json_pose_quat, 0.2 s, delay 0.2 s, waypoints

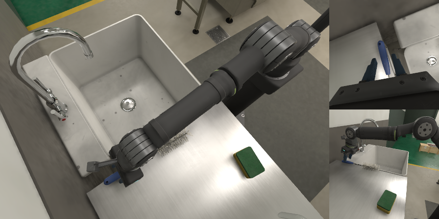R 865 21 944, 37 -3 -93, -9 -100 0, 43. Camera 804 109 1594, -27 -26 -93, -81 58 7
{"arm": {"position": [0.865, 0.021, 0.944], "rotation": [0.007, 0.981, -0.044, 0.189], "gripper": 0.043}}

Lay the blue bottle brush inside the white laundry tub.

{"arm": {"position": [0.877, 0.019, 0.916], "rotation": [0.006, 0.981, -0.044, 0.190]}}
